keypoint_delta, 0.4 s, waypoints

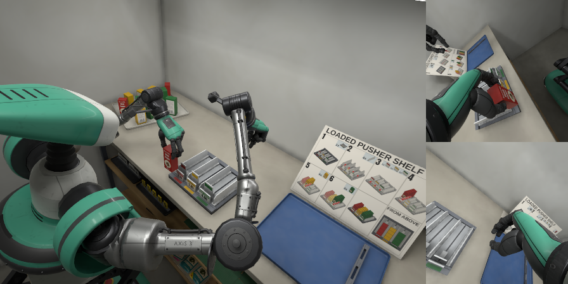R 140 492 646, -1 100 0, 70 1 72, 15, tips 16 32 124, 23 61 126, 7 62 125, -10 40 66, -21 39 60. L -128 606 731, -1 100 0, -75 -1 66, 39, tips 16 -20 124, 25 -73 125, 6 -73 125, -10 -43 56, -22 -42 51. Base. Camera 772, 4 60 80, 100 -6 0

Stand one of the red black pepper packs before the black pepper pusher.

R499500500498500497504500503t500500500i500500500m500500500r500500500l500500499 L512506479516501489490499506t504459484i497523493m499520492r500500500l500500500 B500500500
